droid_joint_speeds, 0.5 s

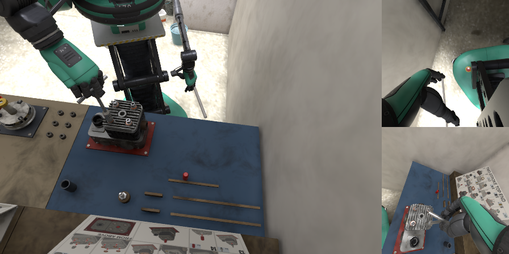R joints 123 61 -99 121 98 -69 24, 427 -132 1101, -10 -8 -99, 78 61 -13, 2, tips 15 36 124, 24 52 126, 7 54 125, -10 40 62, -21 40 56. L joints -49 5 0 124 1 -75 34, 73 212 636, -60 -27 -76, -63 -43 65, 96, tips 15 12 123, 21 -106 124, 4 -106 125, -13 -107 122, -28 -104 102. Torso joints 269. Base. Camera 811 -29 1522, -44 20 -87, 31 95 6

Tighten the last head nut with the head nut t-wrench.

[0.04, -0.02, 0.04, -0.04, 0.05, -0.06, 0.01, 1.00, 0.000, 0.000, 0.000, 0.000, 0.000, 0.000, 0.000, 0.000, 0.000, 0.000, 0.002, -0.003, -0.001, -0.001, -0.004, 0.00, 0.00, 0.00, 0.00, 0.00, 0.00, 0.00, 0.00, 0.000, 0.000, 0.000, 0.000, 0.000, 0.000, 0.000, 0.000, 0.000, 0.000, 0.000, 0.000, 0.000, 0.000, 0.000, 0.000, 0.000, 0.000, 0.000]
